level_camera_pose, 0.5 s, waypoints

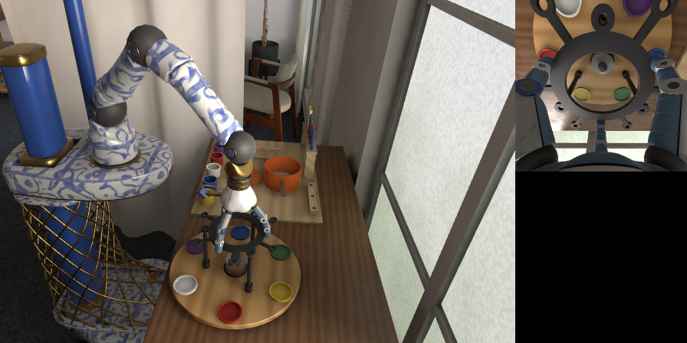R -21 675 756, 0 100 0, 54 0 84, 142, tips 0 -79 147, 71 39 146, -68 39 147. Base. Camera 840, 3 54 84, 100 -5 0
R495669439500600500554500584142t500500500i500500500m500500500 B500500500

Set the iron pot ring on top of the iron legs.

R495669439500600500554500584128t501553500i426458487m573465488 B501500500
